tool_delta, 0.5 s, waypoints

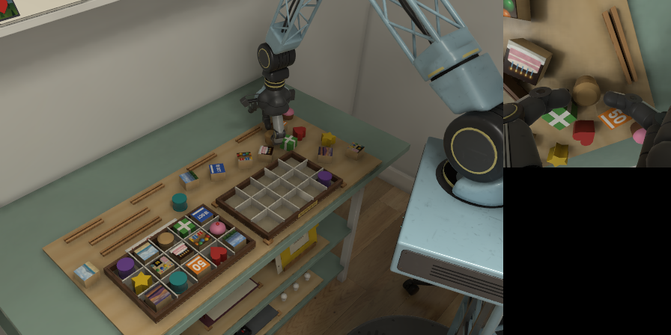R 78 949 1337, -1 100 4, -27 -4 96, 43, tips 0 -34 158, 30 125 157, 0 32 160, -30 122 160. Base. Camera 987, 1 63 78, 100 -2 0

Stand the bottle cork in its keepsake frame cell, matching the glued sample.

R500500500500500500487t500506500i500499500m500492500r500503497 B500500500
